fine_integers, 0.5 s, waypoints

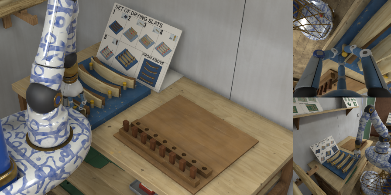R 298 174 79, 5 2 -100, 99 14 5, 11, tips 0 -11 145, 15 6 146, -13 5 146. Base. Camera -571 -1032 1240, 59 54 -60, 69 -73 2
29769,17391,7855,20379,23578,687,1107,0,-1090,14457,1478,628,14579,-1277,477,14569,0,0,0

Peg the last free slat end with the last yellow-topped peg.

29830,17424,7516,20382,23569,710,53,0,-1341,14507,1079,628,14429,-926,526,14418,-8,-15,-1
